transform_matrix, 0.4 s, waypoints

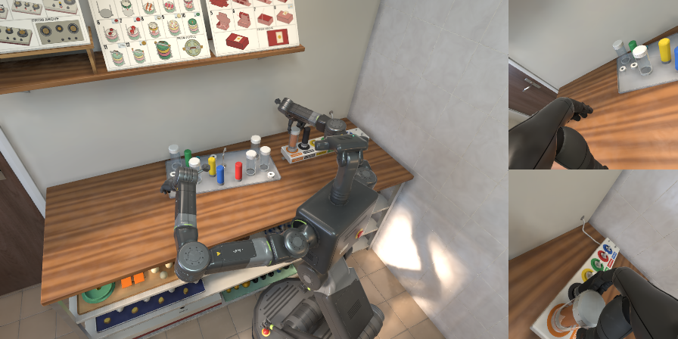R 587 -502 1014, 0 0 -100, -21 -98 0, 60, tips 15 8 125, 24 83 126, 5 83 126, -10 42 56, -22 41 51. L 511 340 1108, 0 0 -100, -100 0 0, 96, tips 15 12 123, 21 -106 124, 4 -106 125, -13 -107 122, -28 -104 102. Base. Camera -293 749 2064, 51 -53 -68, -70 -72 4
right matrix: 0.978 -0.208 0.004 0.587 -0.208 -0.978 -0.001 -0.502 0.004 0.000 -1.000 1.014; gripper: 0.060; thumb: 0.015 0.008 0.125; index: 0.024 0.083 0.126; middle: 0.005 0.083 0.126; ring: -0.010 0.042 0.056; little: -0.022 0.041 0.051
left matrix: 0.001 -1.000 -0.003 0.511 -1.000 -0.001 0.000 0.340 0.000 0.003 -1.000 1.108; gripper: 0.096; thumb: 0.015 0.012 0.123; index: 0.021 -0.106 0.124; middle: 0.004 -0.106 0.125; ring: -0.013 -0.107 0.122; little: -0.028 -0.104 0.102
base: 0.000 0.000 0.000

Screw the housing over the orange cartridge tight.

right matrix: 0.840 0.543 -0.006 0.586 0.543 -0.840 0.000 -0.504 -0.005 -0.003 -1.000 1.014; gripper: 0.062; index: 0.024 0.085 0.126; middle: 0.007 0.086 0.126; ring: -0.010 0.040 0.064; little: -0.021 0.040 0.057
left matrix: 0.001 -1.000 -0.002 0.510 -1.000 -0.001 0.001 0.340 -0.001 0.002 -1.000 1.109
